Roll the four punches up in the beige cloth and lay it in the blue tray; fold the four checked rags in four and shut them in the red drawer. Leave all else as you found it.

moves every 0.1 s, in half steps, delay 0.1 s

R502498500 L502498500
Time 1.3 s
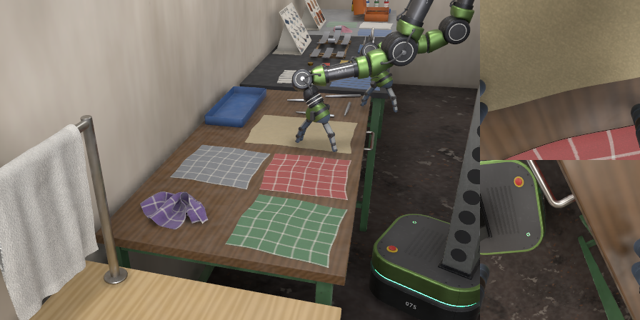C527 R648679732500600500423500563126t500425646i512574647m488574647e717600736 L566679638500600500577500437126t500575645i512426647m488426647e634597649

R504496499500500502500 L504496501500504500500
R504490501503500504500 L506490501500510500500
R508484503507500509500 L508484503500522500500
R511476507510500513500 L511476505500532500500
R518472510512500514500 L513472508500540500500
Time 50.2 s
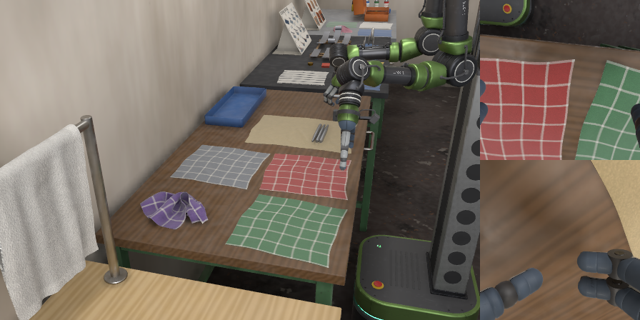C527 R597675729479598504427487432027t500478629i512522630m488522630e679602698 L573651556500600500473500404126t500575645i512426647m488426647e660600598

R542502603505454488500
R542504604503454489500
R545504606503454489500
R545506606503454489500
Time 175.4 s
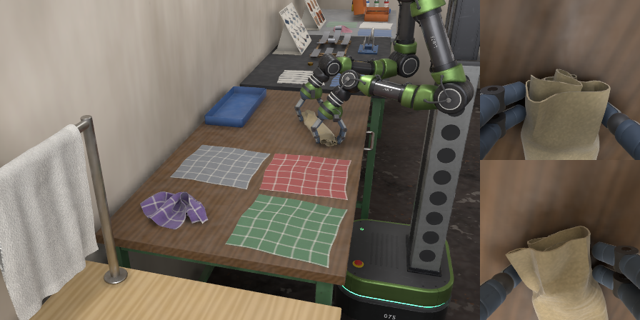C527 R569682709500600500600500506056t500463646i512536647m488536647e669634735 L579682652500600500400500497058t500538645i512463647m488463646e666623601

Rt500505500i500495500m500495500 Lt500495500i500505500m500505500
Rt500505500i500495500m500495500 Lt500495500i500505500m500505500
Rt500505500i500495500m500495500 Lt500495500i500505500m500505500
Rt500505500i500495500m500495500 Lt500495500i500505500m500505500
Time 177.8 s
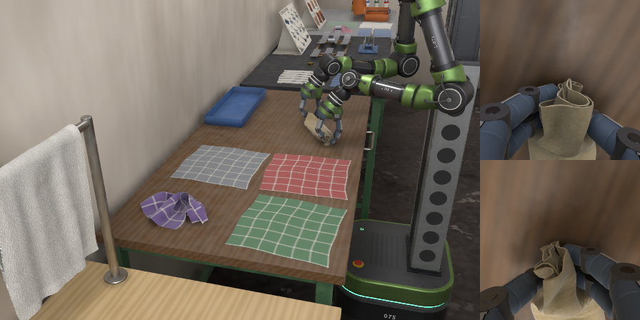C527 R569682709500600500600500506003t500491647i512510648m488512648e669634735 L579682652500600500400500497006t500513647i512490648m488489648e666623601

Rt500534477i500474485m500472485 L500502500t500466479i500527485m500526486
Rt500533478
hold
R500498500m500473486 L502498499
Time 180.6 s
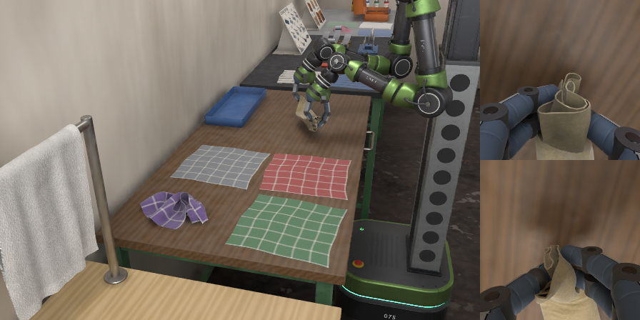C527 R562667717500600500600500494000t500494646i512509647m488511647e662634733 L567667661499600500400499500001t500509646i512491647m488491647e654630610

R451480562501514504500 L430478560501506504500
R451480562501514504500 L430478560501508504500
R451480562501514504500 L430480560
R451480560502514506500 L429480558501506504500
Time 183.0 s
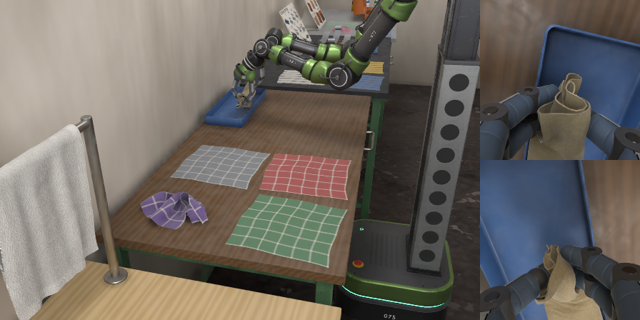C527 R509662768487599504590514459000t500494646i512509647m488511647e618623742 L496662713487599503402487517001t500509646i512491647m488491647e591620657

R456508529501508504500 L442508531
R460518526501508504500 L446520528501504504500
R463528523499506502500 L451530525
R472538519499506502500 L462538519
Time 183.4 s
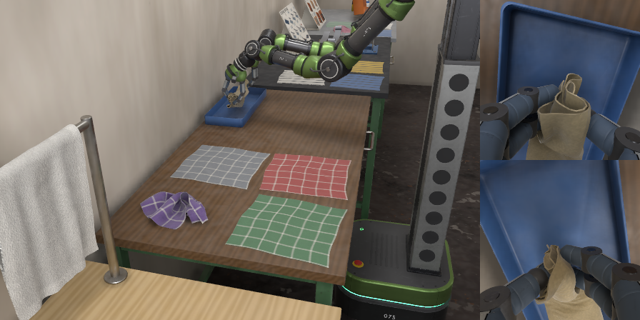C527 R502664773485599505588515455000t500494646i512509647m488511647e611619744 L487664719486599504403485518001t500509646i512491647m488491647e584614662

R481540514498504501500 L473540514500502500500
R492540507499504498500 L485538506
R499536502499502496500 L494536502499502496500
R502534499499502496500 L501534498501500496500
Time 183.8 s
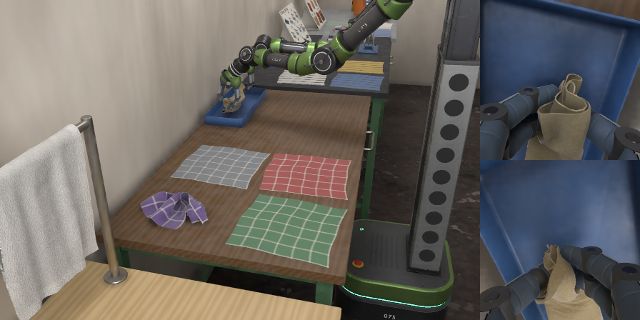C527 R499671775486599504587514453000t500494646i512509647m488511647e607616745 L482671721486599504403486519001t500509646i512491647m488491647e578608665

R503532497498500494500 L505534496500500494500
R505532496498500494500 L507532496500500494500
R507532496498500494500 L509532495498500494500
R510530497 L510528497498500494500
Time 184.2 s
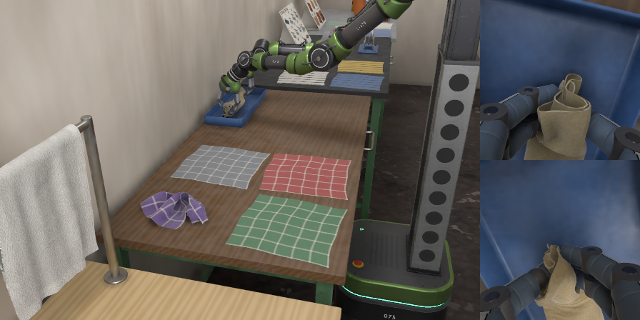C527 R499676775489599504587511453000t500494646i512509647m488511647e605614746 L483676721489599503403489520001t500509646i512491647m488491647e576605666

R510524497499500496500 L510522497
L510514497
L507508496
hold
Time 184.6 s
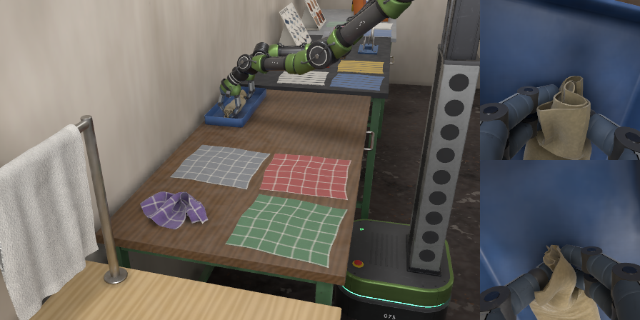C527 R500680775491600503588509453000t500494646i512509647m488511647e604613746 L483680721491600503402491520001t500509645i512491647m488491646e574603667

hold
hold
R502500499t500531479i500476487m500474486 L504500499t500469480
Rt500518488i500487493m500486492 Lt500482489i500514492m500512493
Rt500486500i500514501m500513500 Lt500512500i500486500m500485501
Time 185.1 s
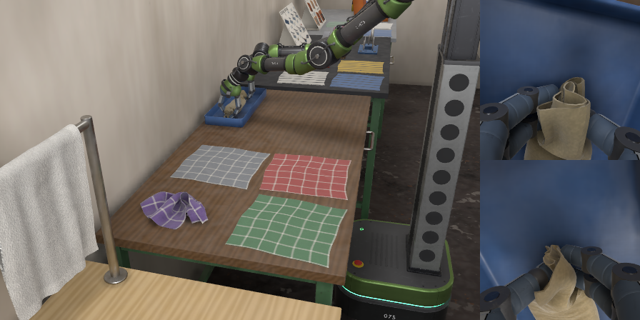C527 R500680775491600503588509453000t500494646i512509647m488511647e604613746 L484680721491600503402491520001t500509645i512491647m488491646e574603667

Rt500463501i500536500m500532500 Lt500536501i500465500m500464501
Rt500462502i500536501m500534501 Lt500538501i500465500m500464501
Rt500465499i500531499m500530499 L501498498t500534500i500469499m500462498
R503500497t500483498i500521498m500515499 Lt500515498i500480498m500474496
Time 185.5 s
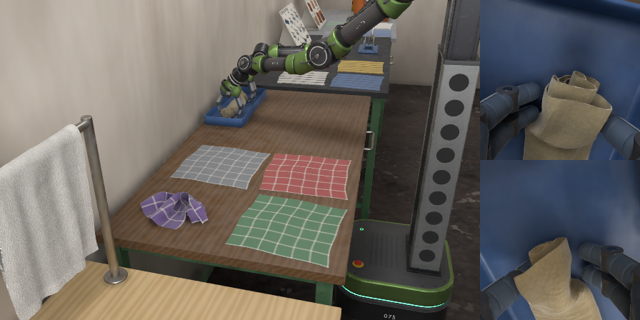C527 R500680775491600503588509453048t500467647i512532648m488533648e604613746 L484680721491600503402491520050t500535647i512467648m488467648e574603667

Ri500516498m500508499 Lt500505499i500485498m500480496
Rt500498500i500512498m500502500 Li500489499m500493499
Ri500509499 Lm500505501
Ri500503500m500502500 Lm500510502
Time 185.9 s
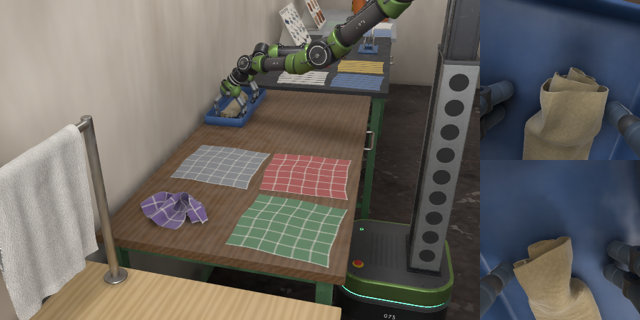C527 R500680775491600503588509453083t500450645i512554645m488547647e604613746 L483680721492600503402491520087t500549645i512449646m488442644e574603668

Ri500495501 Li500496500m500509502
Ri500493501 Li500497500
Ri500493501 Li500498500
Rm500503500 Li500499500
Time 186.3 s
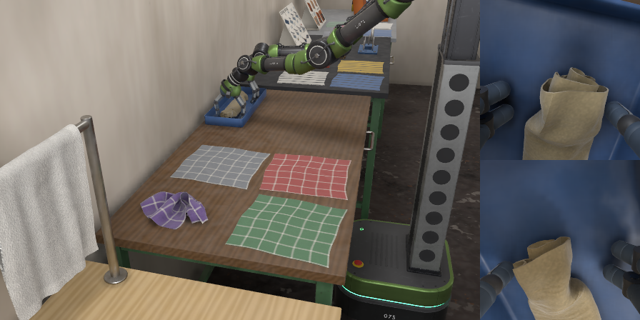C527 R500680775492600503588509453082t500450646i512552646m488547647e604613746 L484680721492600503402491520083t500549645i512447646m488450646e574603668

Li500501500m500502500
Li500503501
Rm500504500 Li500504501
Li500505501
R502500499500500500500m500504500 Li500506501
Ri500499500m500504500
Li500507501
Li500508500
R502498499
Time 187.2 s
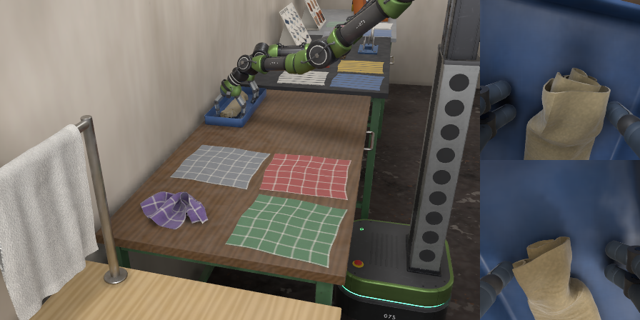C527 R500680775492600503588508453081t500450646i512549646m488548647e604613746 L484680721492600502402492520082t500549645i512448646m488452646e574603668

R502492499i500498501 L501492498i500509500
R502482499 L501482498i500507501m500499500
R502468501501500502500m500501500 L501466498i500502500
R504454501501500504500i500500499m500498500 L503454497501500504500i500497500
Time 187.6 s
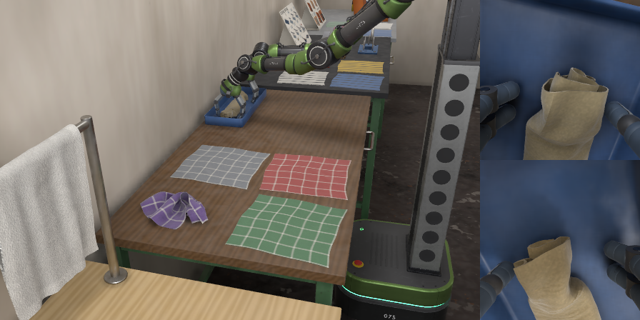C527 R500679775492600503588508453082t500450646i512547647m488551647e604613746 L484679721492600503402491520078t500549645i512456647m488452646e574604667

R505446503i500501499 L503446495i500496500
R505444503501500504500 L502444493501500504500i500496500
R506444505501500504500i500501500 L502444491501500504500
R506446505m500499500 L501444489
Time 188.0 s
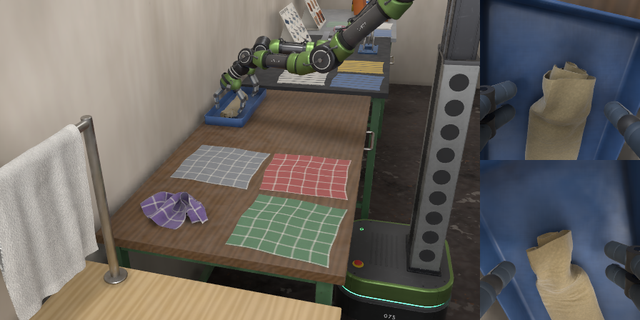C527 R500672776490599503587510453081t500450646i512548646m488549647e606614746 L484672720490599503403490520080t500549645i512453647m488452646e577607666

R511444503501502504500 L506444486501498504500
R521442500 L517442478501496502500
R544440495501506502500 L536440467501492502500
R570440490501506502500 L557438452502490501500
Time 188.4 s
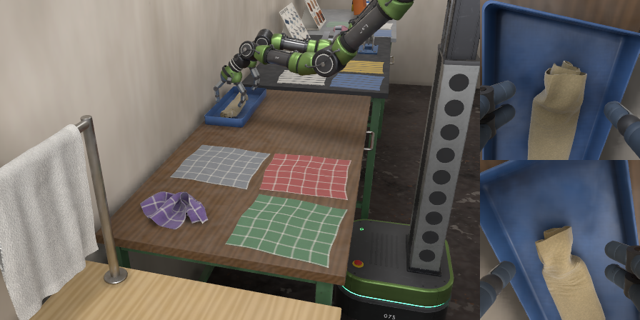C527 R502664776488599504587512452081t500450646i512548646m488549647e608616746 L484664718488599504402488519080t500549645i512452646m488452646e579610664

R591446482501508502500 L578448440502488501500
R603456476499508502500 L591458432502488501500
R606472471498506499500 L593472427500486500500
R606484471499506496500 L591484426499486496500
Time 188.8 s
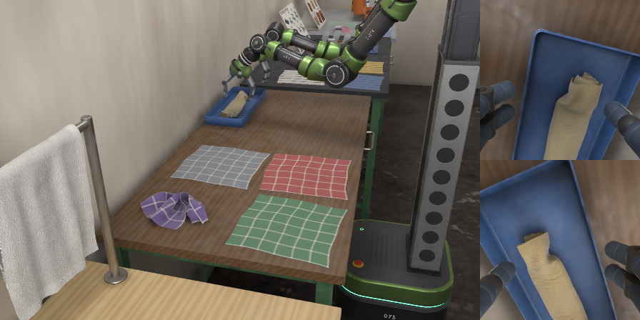C527 R515656774487599504585514449081t500450646i512548646m488549647e617622744 L495656710487599504402486512080t500549645i512452646m488452646e588618657

R608494469498504492500 L588494422498486492500
R608498469498506492500 L589500420497484490500
R613500465497506490500 L590502415497484490500
R617500464497506490500 L593500410497484490500
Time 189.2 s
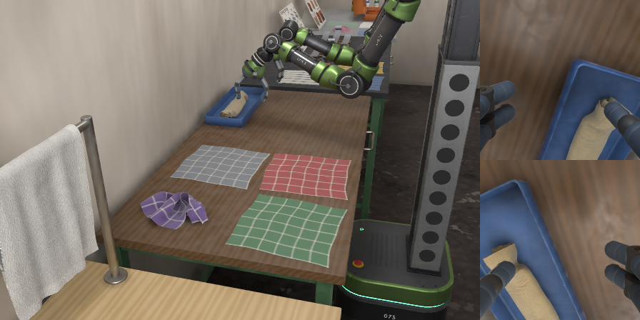C527 R531655769489599503584511446081t500450646i512548646m488549647e630628740 L509655698489599503401489505080t500549645i512452646m488452646e599626650

R620500463497504490500 L596500407500484492500
R624500462497504490500 L597500403500486492500
R627502459497504490500 L600502400500486492500
R631502457498506492500 L601502396497486490500
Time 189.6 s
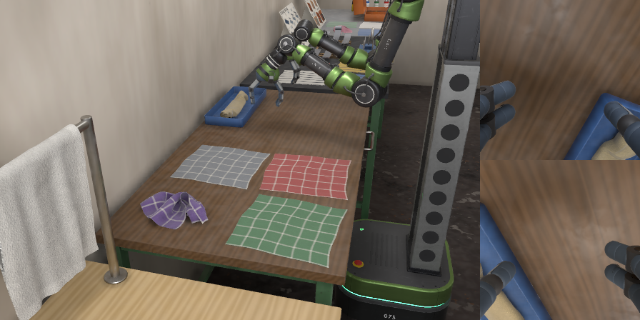C527 R549655764494600502583507444081t500450646i512548646m488549647e644632737 L523655684493600502400493497080t500549645i512452646m488452646e610631641

R635504454498506492500 L603504391497484490500
R638504453498506492500 L605504390497484490500
R626504459498504492500 L594504400498486492500
R604502465498504492500 L578504417498490492500
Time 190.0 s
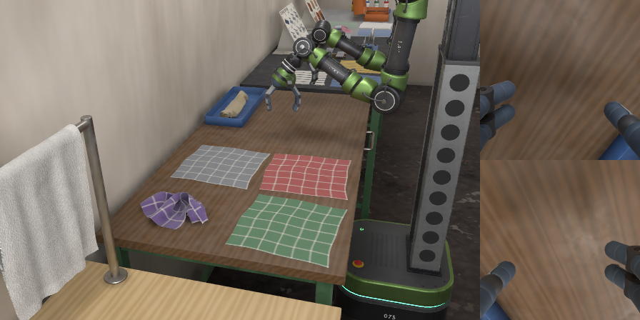C527 R569655757497600501581503441081t500450646i512548646m488549647e661634733 L538655668497600501401497489080t500549645i512452646m488452646e624634631

R569502478 L553502445
hold
R515502496 L511500488498498499500
hold
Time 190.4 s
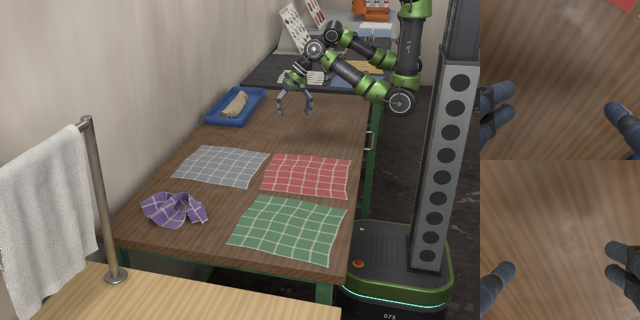C527 R580656753500600501580501440081t500450646i512548646m488549647e673633732 L547656659500600500401500486080t500549645i512452646m488452646e634634625

L501500498
hold
hold
hold
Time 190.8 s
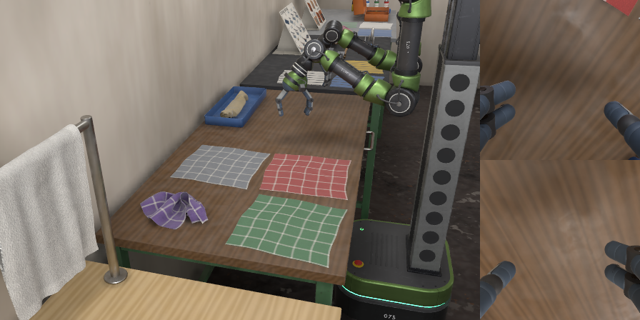C527 R580656753500600500580500440081t500450646i512548646m488549647e673633732 L547656659500600500401500485080t500549645i512452646m488452646e635634625

hold
hold
L504498499
R502498499 L504498499
hold
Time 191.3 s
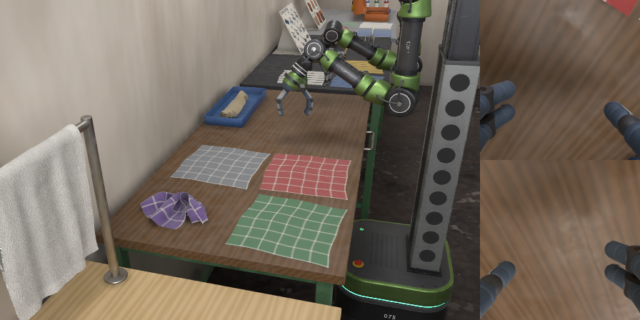C527 R580656753500600500580500440081t500450646i512548646m488549647e673633732 L547656659500600500401500485080t500549645i512452646m488452646e635634625

hold
hold
B498500500
B492500500
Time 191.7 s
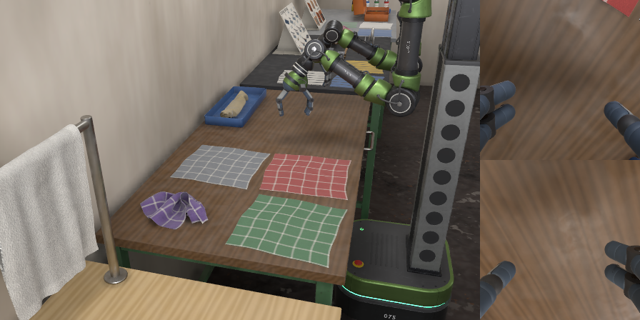C527 R580656753500600500580500440081t500450646i512548646m488549647e673633732 L547656659500600500401500485080t500549645i512452646m488452646e635634625

B481500500
B470500500
B460500500
B451500500
